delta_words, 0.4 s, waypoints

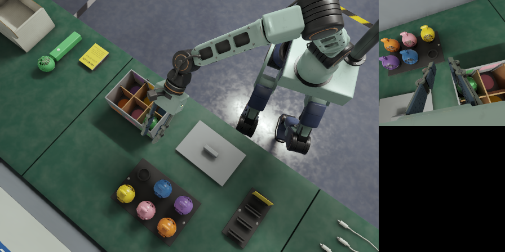R -127 948 288, -43 72 -55, -79 0 62, 34. Base. Camera 1083, 0 95 31, 100 0 0

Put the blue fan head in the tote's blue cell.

R right 34 down 12 near 157 tipaway 0 open 18 B500500500
